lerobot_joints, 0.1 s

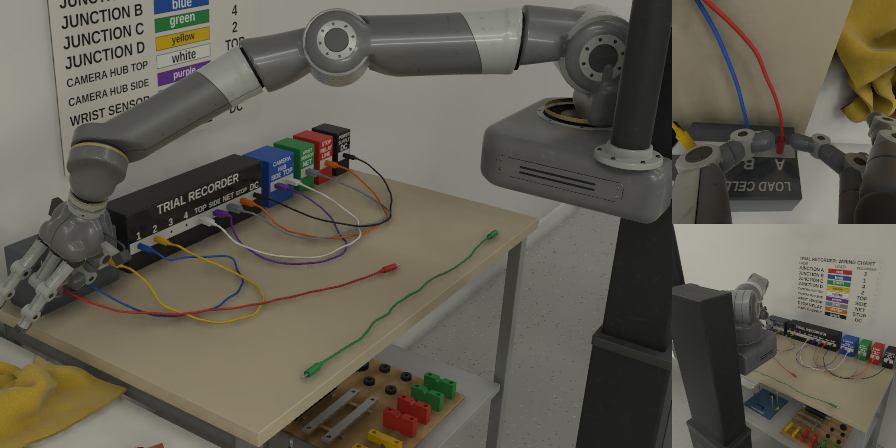R joints -32 86 26 36 -63 54 -48, 734 494 53, 36 6 -93, -6 100 4, 17, tips 0 -24 159, 30 111 167, 0 17 161, -30 112 167. Torso joints 945. Base. Camera -388 1323 761, 52 -76 -40, -82 -58 3
{"j1.pos": -31.7, "j2.pos": 86.4, "j3.pos": 26.0, "j4.pos": 36.1, "j5.pos": -62.6, "j6.pos": 53.8, "j7.pos": -47.6, "grip.pos": 11, "thumb_x.pos": 0.0, "thumb_y.pos": -23.6, "thumb_z.pos": 158.6, "index_x.pos": 30.3, "index_y.pos": 111.0, "index_z.pos": 167.3, "middle_x.pos": 0.0, "middle_y.pos": 16.9, "middle_z.pos": 160.7, "ring_x.pos": -30.3, "ring_y.pos": 112.2, "ring_z.pos": 167.0, "t1.pos": 944.9, "forward.pos": 0.0, "left.pos": 0.0, "turn_left.pos": 0.0}

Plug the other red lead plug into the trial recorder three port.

{"j1.pos": -31.2, "j2.pos": 84.6, "j3.pos": 25.6, "j4.pos": 39.3, "j5.pos": -62.8, "j6.pos": 52.9, "j7.pos": -45.9, "grip.pos": 12, "thumb_x.pos": 0.0, "thumb_y.pos": -22.6, "thumb_z.pos": 157.6, "index_x.pos": 30.3, "index_y.pos": 123.0, "index_z.pos": 158.3, "middle_x.pos": 0.0, "middle_y.pos": 17.2, "middle_z.pos": 160.7, "ring_x.pos": -30.3, "ring_y.pos": 123.2, "ring_z.pos": 158.0, "t1.pos": 945.0, "forward.pos": 0.1, "left.pos": 0.0, "turn_left.pos": 0.0}
